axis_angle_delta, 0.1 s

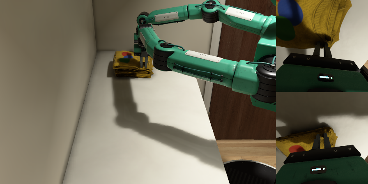R 813 -180 69, -3 7 -100, -86 -51 -1, 13. L 738 -52 71, 6 -7 -100, -86 -52 -2, 13. Base. Camera 13 1252 862, 42 -72 -54, -87 -50 -1

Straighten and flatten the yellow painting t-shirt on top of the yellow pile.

right position: 0.0 0.0 0.0; rotation: -0.55 -0.80 0.24 0.5; gripper: 1.0
left position: 0.0 0.0 0.0; gripper: 1.0
base: 0.0 0.0 0.0
